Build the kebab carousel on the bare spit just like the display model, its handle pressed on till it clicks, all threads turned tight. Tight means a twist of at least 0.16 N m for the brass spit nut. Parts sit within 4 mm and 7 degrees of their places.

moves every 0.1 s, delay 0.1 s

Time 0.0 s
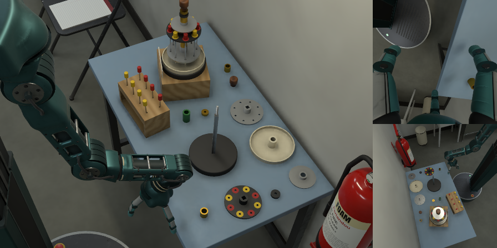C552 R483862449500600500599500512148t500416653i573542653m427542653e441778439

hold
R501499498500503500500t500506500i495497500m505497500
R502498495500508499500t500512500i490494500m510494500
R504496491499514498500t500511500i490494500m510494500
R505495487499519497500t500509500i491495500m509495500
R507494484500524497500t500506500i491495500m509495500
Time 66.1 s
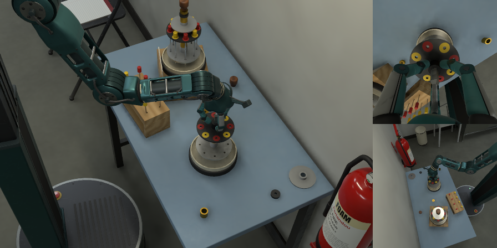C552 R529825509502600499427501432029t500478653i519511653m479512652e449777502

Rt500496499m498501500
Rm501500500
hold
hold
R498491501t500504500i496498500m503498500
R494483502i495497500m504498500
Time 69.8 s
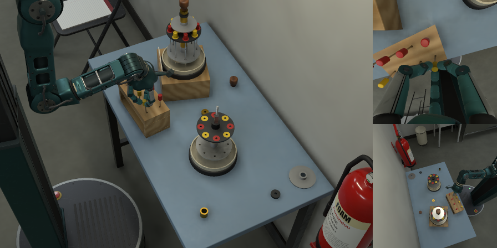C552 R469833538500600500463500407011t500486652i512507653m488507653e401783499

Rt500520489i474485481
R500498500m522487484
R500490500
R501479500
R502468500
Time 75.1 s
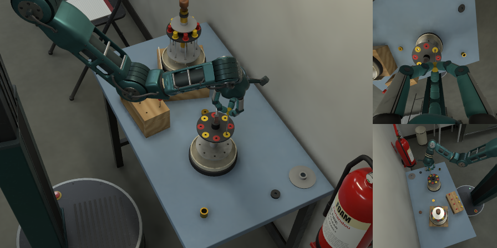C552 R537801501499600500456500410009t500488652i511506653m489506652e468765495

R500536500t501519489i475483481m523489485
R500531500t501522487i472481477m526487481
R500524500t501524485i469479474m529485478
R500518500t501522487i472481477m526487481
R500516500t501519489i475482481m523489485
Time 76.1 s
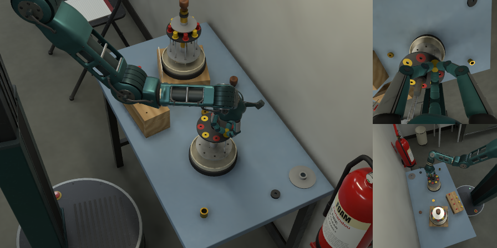C552 R537826501499600500456500410009t500488652i511506653m489506652e464768496

Rt500499500
Rt500498500i501501500m499501500
Rt500498500i501501500m498501500
Rt500497499i503502499m497502499
hold
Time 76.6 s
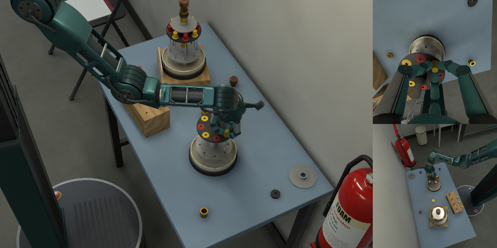C552 R537827501500600500456500410014t500485653i513508653m487508652e464768496

Rt500498500m499501500
hold
Rm499500501
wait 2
R499491500t500497500i502501500m498501500
R498480499
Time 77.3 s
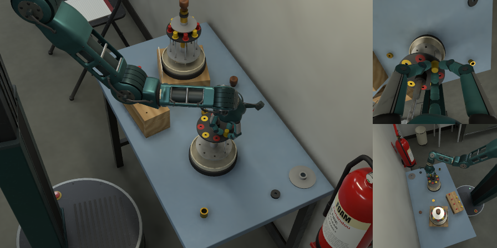C552 R537827501500600500456500410020t500482652i516509652m484509652e464768496

R495470496501501498500t500498500
R490463493501503496500
R483456492502505494500
R475453494503506493500
R467460508503507496500
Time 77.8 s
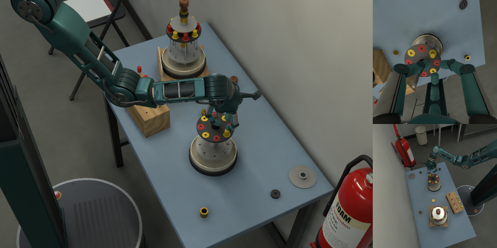C552 R533810499505600502452504412025t500479652i518510652m483510652e459771495

R462472523503507499500
R461489536502507501500
R461502542501506502500
R461512544501505503500
R461516543501505503500
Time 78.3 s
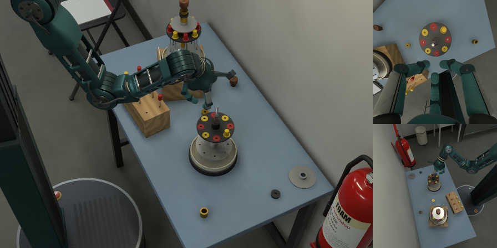C552 R514799511510599504442509419025t500479652i518510652m483510652e444779501

R461519540500504502500
R462520539499504502500
R462522538499503504500
R464523536498503504500
R468524531498503504500
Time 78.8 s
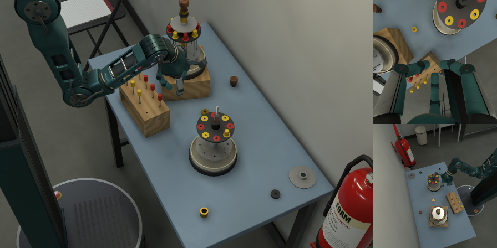C552 R494809533505600503436505423025t500479652i518510652m483510652e423784506

R474523525499502503500
R483521516499501502500
R491517509500501502500
R497510504
hold
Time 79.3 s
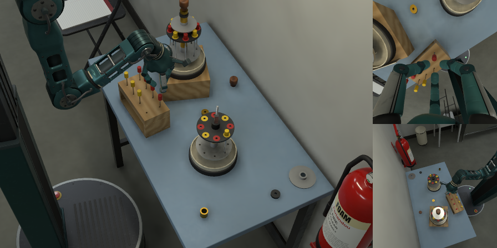C552 R482820544500600500433500426025t500479652i518510652m483510652e414784504

R500500500
hold
R499501499
R500510500
R500519500
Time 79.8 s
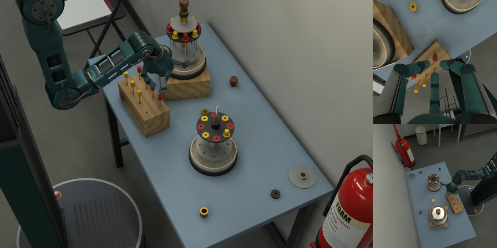C552 R482821544500600500433500426025t500479652i518510652m483510652e414784504

R500523500
R500522500t500503500i498499500m502499500
R500518500t500505500i496498500m503498500
R500514500t500505500
R500507500t500505500i496498500m504498500
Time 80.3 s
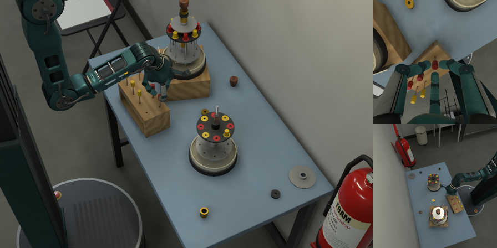C552 R482832544500600500433500426019t500483652i516509652m484509652e412784503

Rt500505500i496498500m504498500
R500500500t500505500i496498500
Rt500501500i498499500
Rt500510495i487493493m513493493
Rt500520488i475486482m525486482
Rt500527481i467481471m533481472
Rt500526482i468482472m532482473
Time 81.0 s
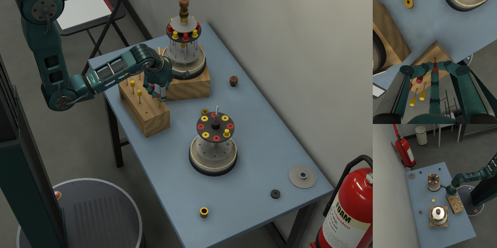C552 R482833544500600500433500426009t500488652i512507652m488507652e411784503

R500498500t500525483i469482473m531482474
R500490500i469482474
R499479500
R499468500
R499461500
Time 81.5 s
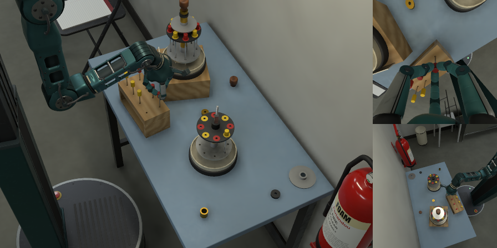C552 R482829544500600500433500426008t500489651i511506651m489507651e412784503

R499457500
R501456499
R513458495500501499500
R527461489501502497500
R540467483501503496500
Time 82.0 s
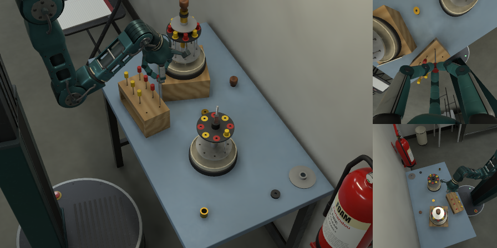C552 R483807543501600501432501426008t500489651i511506651m489507651e419784507

R548474478501504496500
R552478476501504497500
R552480475501504499500
R552482474501504499500
R551484472500504499500
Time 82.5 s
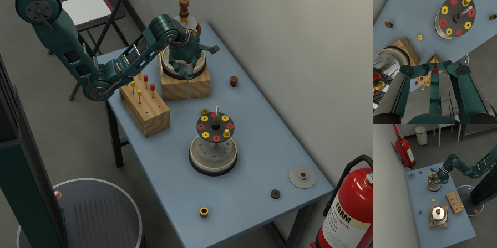C552 R508793532507600503428507431008t500489651i511506651m489507651e442780509

R550487469499506500500
R548489468498508501500
R543492469498509501500
R535496473498509502500
R524503480498507502500
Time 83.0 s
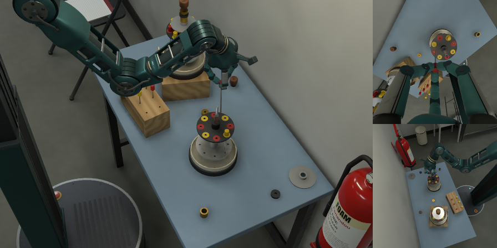C552 R533787516505600501420505440008t500489651i511506651m489507651e463769505

R515507487498505501500
R506506494
hold
hold
R500500500
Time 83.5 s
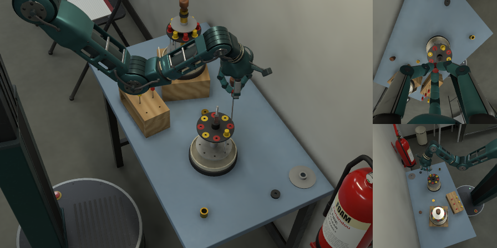C552 R540789510502600498416501446008t500489651i511506651m489507651e468765503

hold
R501500500501500501500
R501500500502500503500
hold
hold
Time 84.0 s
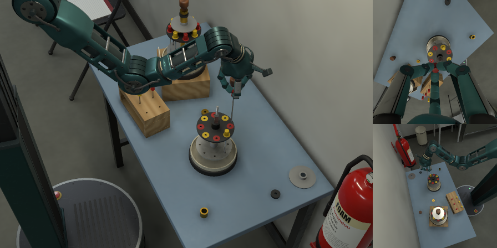C552 R540789510501600500416501446008t500489651i511506651m489507651e468765502

hold
R500505501t500524484i468483474m532482473
R500510501i468483474m532482473
R499513501i468483474m532482473
R500512500500500499500i468483474m532482473
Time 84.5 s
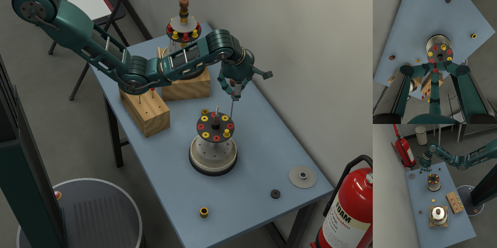C552 R540791510500600500416500446008t500489651i511506651m489507651e468765502

R500512500i468483474m532482473
R500513500i468483474m532482473
R500518500i468483474m532482473
R500524500i468483474m532482473
R500532500i468483474m532482473
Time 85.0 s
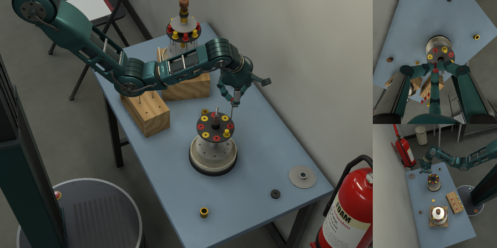C552 R541799510501600500416501446008t500489651i511506651m489507651e465767502

R500537500i468483474m532482473
R500536500i468484474m532482473
R500532500i468484474m532482473
R500524500i468484474m532483473
R500518500i468484474
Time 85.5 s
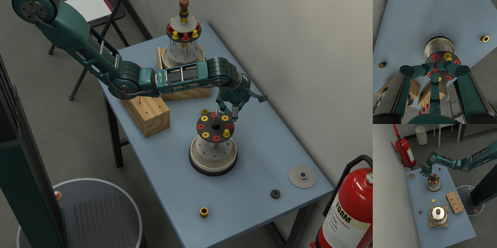C552 R541817510500600500416500446008t500489651i511506651m489507651e461770503

R500516500i468484474m532483473
R500516500i468484474m532483473
R500515500i468484474m532483473
R499513500t500519489i475487482m525486482
R500508500t500507497i491495495m509495495
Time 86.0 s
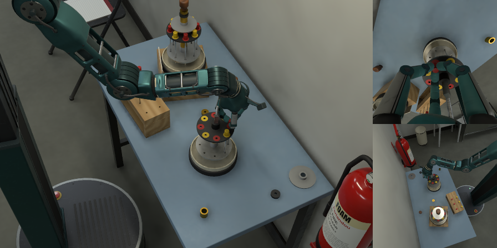C552 R541825510501600500416501446008t500489651i511506651m489507651e460771503

Rt500499500i501500500m499500500
R500500500t500499500
Rt500498500i501501500m499501500
Rt500498499i501501499m499501499
Rt500498499i502501499m498501499
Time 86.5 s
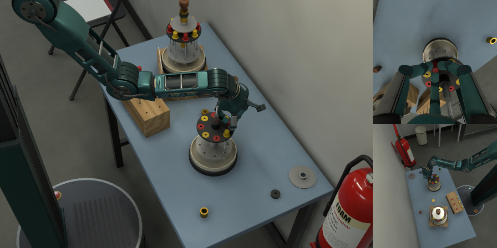C552 R541826510501600500416501446013t500486652i514508652m487508652e459771503

hold
Rt500499500m499501500
Rt500498501i501500501m500500501
Rt500497501m499500501
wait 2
R500490500t500497500i502501500m497502500
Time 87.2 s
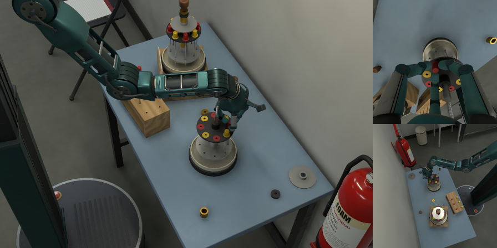C552 R541827510501600500416501446019t500482652i516509652m485509652e459771503

R499481503500499500500
R495477516500494501500i502501500
R488480531499488502500m499500501
R480486542499485502500
R471492548500485502500
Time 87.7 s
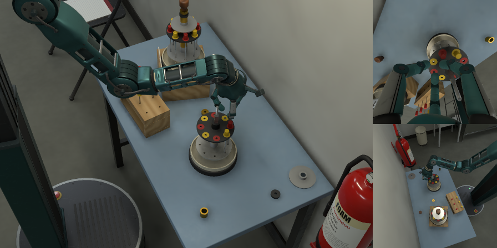C552 R537818518500600499423499437025t500479652i517510652m482511652e459771505

R461494546501487502500
R454495541501489502500
R449497534500491502500
R447498529500492502500
R445500525500493501500
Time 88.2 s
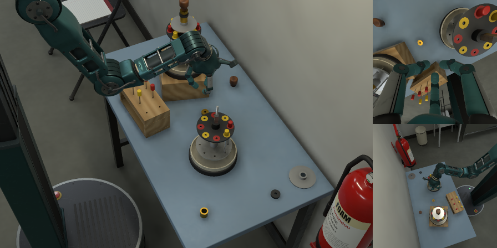C552 R515815540498600499438498422025t500479652i518510652m482510653e447777512

R444501524500495500500
R443502522501496500500
R444503520501496499500
R449506516501497499500
R458508513501498499500
